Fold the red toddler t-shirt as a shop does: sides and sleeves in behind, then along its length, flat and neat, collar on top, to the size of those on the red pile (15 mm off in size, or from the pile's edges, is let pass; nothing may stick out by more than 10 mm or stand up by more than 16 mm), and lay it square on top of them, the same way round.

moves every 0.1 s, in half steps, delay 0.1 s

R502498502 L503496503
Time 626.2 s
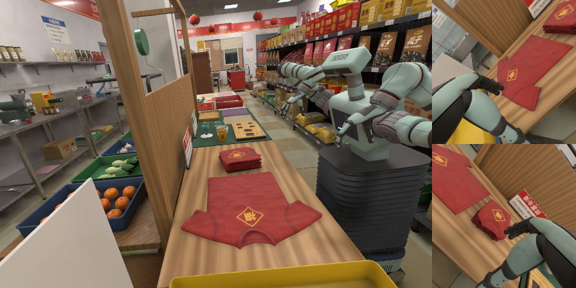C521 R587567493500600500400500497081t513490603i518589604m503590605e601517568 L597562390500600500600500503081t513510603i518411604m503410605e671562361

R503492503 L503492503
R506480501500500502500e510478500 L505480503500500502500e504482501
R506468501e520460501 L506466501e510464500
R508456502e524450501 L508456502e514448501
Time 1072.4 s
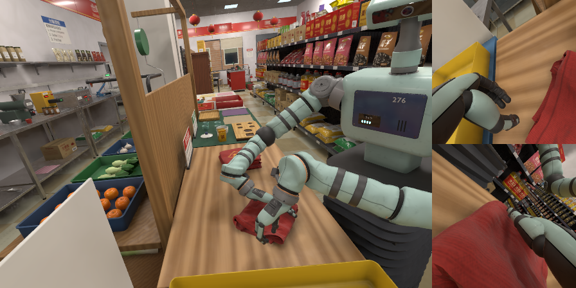C521 R533624388524596483578471445025t547587563i522619583m504629585e546578462 L524609354508599512585488550022t513478604i517444605m503443605e605571323

R478486472
R476498470
R476506470
R485514478
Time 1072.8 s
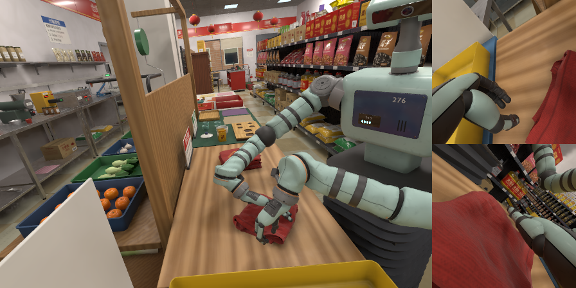C521 R527623381525595483578470445024t547587563i523620582m504628586e545575451 L524609354508599512585487550022t513478604i517444605m503443605e605571323

R494522488498500500500
R499526494
R502528498498500500500
R502522500
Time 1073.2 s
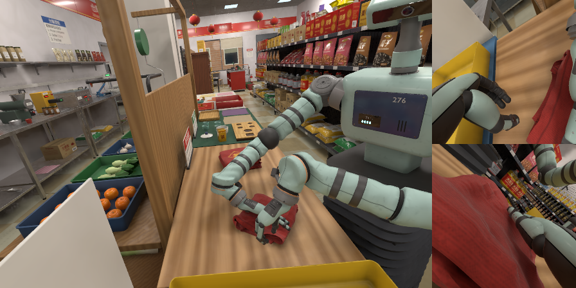C521 R526629379526595482578469445024t547587563i523620582m504628586e546575444 L524609354508599512585488550022t513478604i517444605m503443605e605571323

R502514500
R504506501500500500500
hold
Ri499500500
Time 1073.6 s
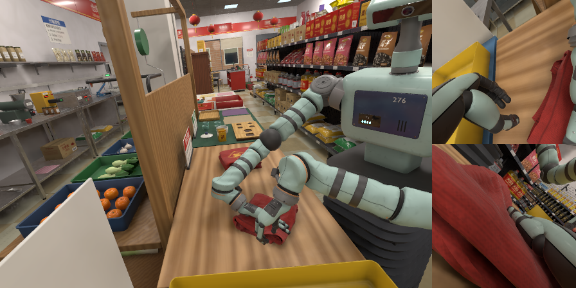C521 R526632379526595482577468445025t547587562i522621581m504629585e547575442 L524609354508599512585487550022t513478604i517444605m503443605e605571323

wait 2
R504500501m500500501
R504502501
R502502502i500499501
R502502502m500499501
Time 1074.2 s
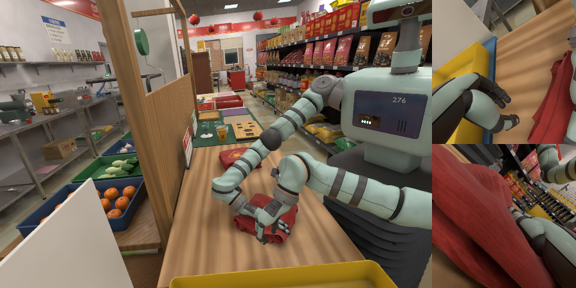C521 R526633379526595482577468445026t547587562i522622580m504630584e547574441 L524609354508599512585488550022t513478604i517444605m503443605e605571323

R504504501i500498502m499500500
R504504501m500499500
Ri500497504m500498502
R502504502m500497503
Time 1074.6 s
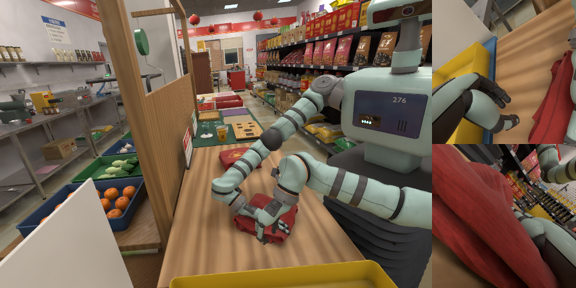C521 R526633379527595481577467445026t547588562i522622579m504631583e547574440 L524609354508599512585488550022t513478604i517444605m503443605e605571323

R502506502t500499501i500496505m500497504
Rm500496504
Ri500494506m499496505
R503506503i500494507m499495505
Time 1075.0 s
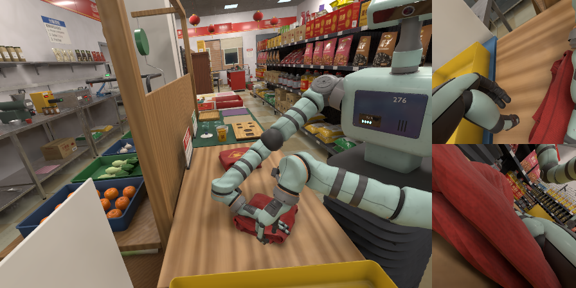C521 R526633379527594481577467446026t546588562i522622579m504630583e548574439 L524609354508599512585488550022t513478604i517444605m503443605e605571323

R502508502i500494507m499495506
Rt500499502
Ri500493508
Ri500492509m500494507
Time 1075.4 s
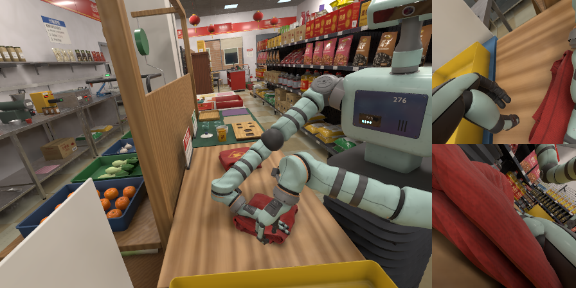C521 R526633379528594481577466446026t546587562i523622579m504630584e548573438 L524609354508599512585488550022t513478604i517444605m503443605e605571323

hold
Ri500492509m499493507
Rt500499502i500491509
Rm499493507
Ri500491509
Ri500491509
Ri500491510m499493507
Ri500490510
Rm499493508
hold
Ri500490510
hold
Ri500490510
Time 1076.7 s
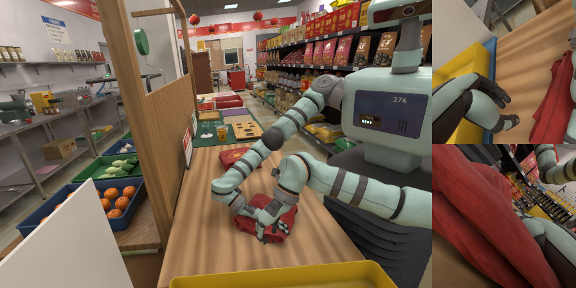C521 R526633379528594480577466446026t547587563i522621581m504629586e548573438 L524609354508599512585488550022t513478604i517444605m503443605e605571323

hold
R502500502
R502488502506502508500t500500501i500489510
R501474504506502510500m500494506
R503460505506500510500t500500499i500493507
R497448512506504510500t499501499i500496503m500499500
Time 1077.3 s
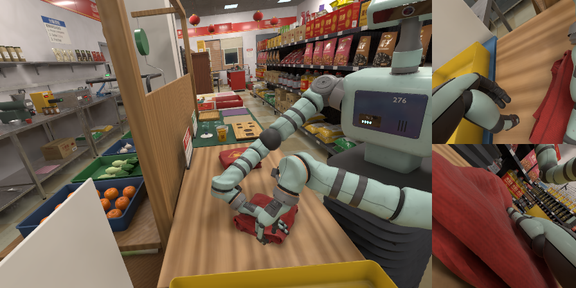C521 R526629380525595483577470444019t547587564i522613588m503623592e546575446 L524609354508599512585487550022t513478604i517444605m503443605e605571323

R488442524508510512500t500500499i500503498m500505495
R479446530508516510500i500508493m500506494
R472454531506520508500m500505495
R470466522506522508500i500504495
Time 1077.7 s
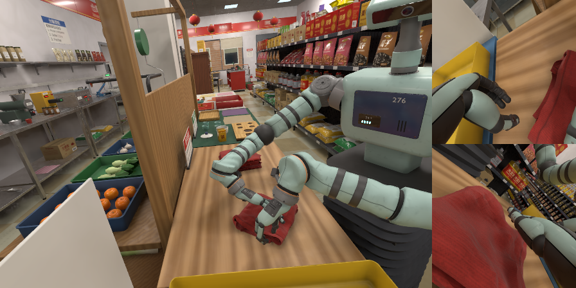C521 R521618385516598487574479436023t546587563i523617585m503627587e542572459 L524609354508599512585488550022t513478604i517444605m503443605e605571323

R475478509507520506500
R480484499505520505500
R480486497505522505500i500499500
R482488498505524505500i500503496
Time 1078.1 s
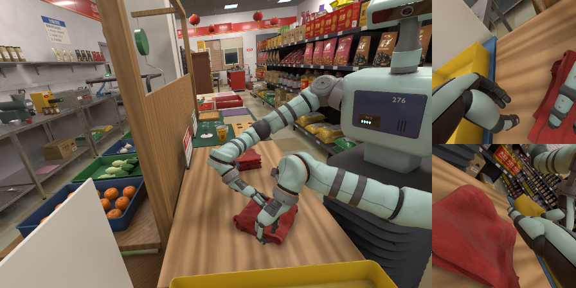C521 R515614387509599489564486424024t546587562i522618585m503629586e541570463 L524609354508599512585487550022t513478604i517444605m503443605e605571323

R482488498505524505500
R484490500505524503500i500504495
R484490498505522503500
R484492498503524503500
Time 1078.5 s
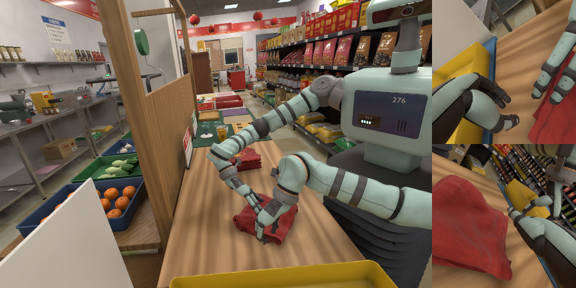C521 R511612387505600492549491413024t546587562i522618584m503629586e541569465 L524609354508599512585488550022t513478604i517444605m503443605e605571323

R486492497503524503500i500499500
R488492497505524503500i500502497
R490492498505524503500
R490492498506524501500
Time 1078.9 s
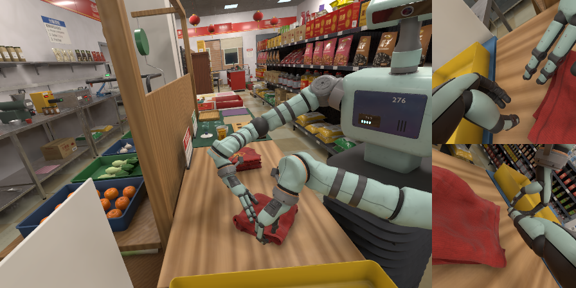C521 R507611386501600495533495406024t546587562i522617586m503629586e540568467 L524609354508599512585487550022t513478604i517444605m503443605e605571323

R490492498506524501500
R493490494504522501500
R494492492504522501500e494486499
R494492488506522501500e494486492
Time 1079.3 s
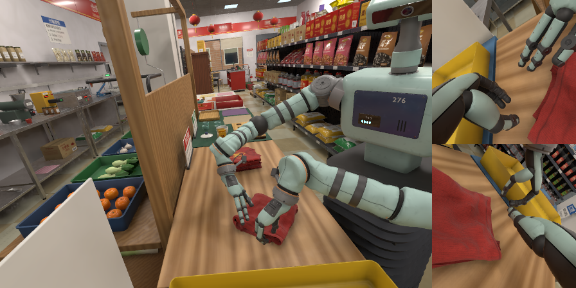C521 R505610385501600499515499401024t546587562i522618585m503629586e539566468 L524609354508599512585487550022t513478604i517444605m503443605e605571323

R493490484506524501500
R496492481504524499500
R496492481504522499500
R497492479506522499500
